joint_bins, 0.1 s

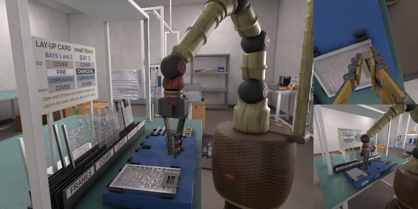R joints 2 2 35 96 1 46 -25, 540 -15 878, 0 1 -100, -37 93 1, 14. Torso joints 109. Base. Camera 1003 461 1152, -63 -76 -17, -77 64 -2

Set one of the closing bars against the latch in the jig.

138 123 129 134 127 126 147 36 128 128 128 128
